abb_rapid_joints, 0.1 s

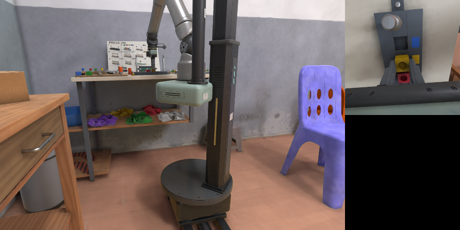R joints 17 25 -14 107 8 49 -82, 470 -233 849, 1 0 -100, -72 69 0, 26. Torso joints 402. Base. Camera -423 909 876, 52 -81 -26, -84 -54 -1
MoveAbsJ [17.1,25.3,-14.2,106.7,8.3,48.8,-81.7], vmax, fine, tool0;
g_MoveTo 26.4;
Set_torso [402.1];
Set_base [0.0,0.0,0.0];

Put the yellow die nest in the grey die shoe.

MoveAbsJ [17.2,25.8,-14.0,107.0,8.5,48.0,-81.7], vmax, fine, tool0;
g_MoveTo 0.4;
